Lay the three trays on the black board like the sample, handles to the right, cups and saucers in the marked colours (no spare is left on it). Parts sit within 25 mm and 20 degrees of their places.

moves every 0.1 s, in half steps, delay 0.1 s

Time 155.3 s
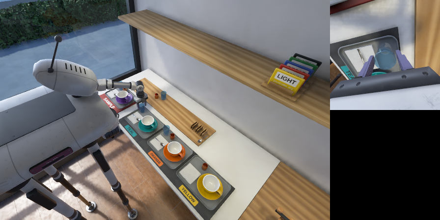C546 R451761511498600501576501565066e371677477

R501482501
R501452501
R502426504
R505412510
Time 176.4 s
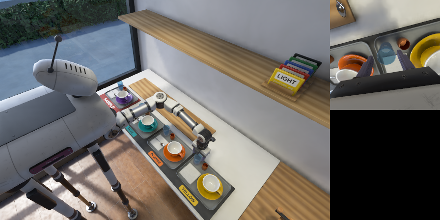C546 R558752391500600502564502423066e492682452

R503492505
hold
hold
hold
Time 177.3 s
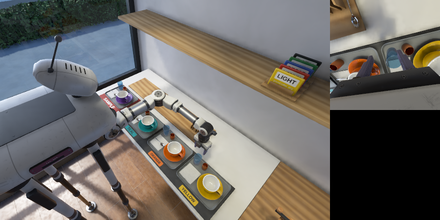C546 R562751403500600502564501423066e489683456

R536512596500502500500
R536514598500502500461
R536518596500502500500
R532522587
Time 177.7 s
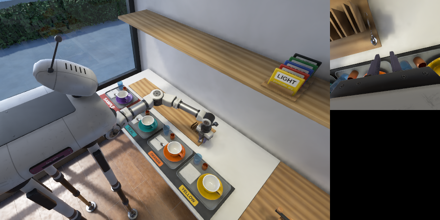C546 R569754422500600501563501422026e487685459

R524526569
R517526547501502499500
R509516524
hold
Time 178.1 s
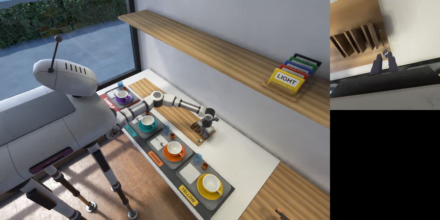C546 R573759435500600501561501421018e487690460

hold
hold
hold
R500524500
R501546499
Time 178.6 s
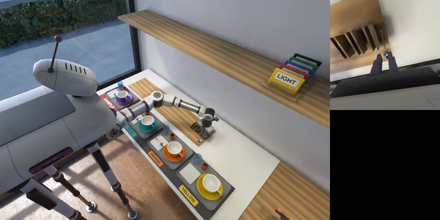C546 R573759435500600502561501421018e487690460

R501556499
R500554500
R500544500
R500532500
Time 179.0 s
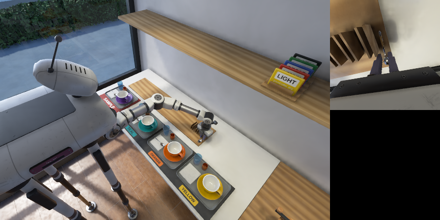C546 R573770435500600502561501421018e488695459

R500516500
R500504500
hold
hold
R500500500500500500483
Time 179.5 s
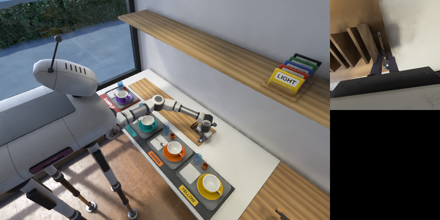C546 R573774435500600502561501421018e488697459

hold
hold
hold
hold
hold
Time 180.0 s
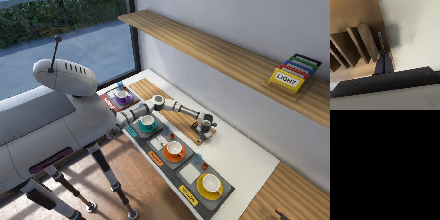C546 R573774435500600502561501421003e488697459

R500482497500494500500
R497452492500482500500
R488428474501468501500
R477422450500456503500
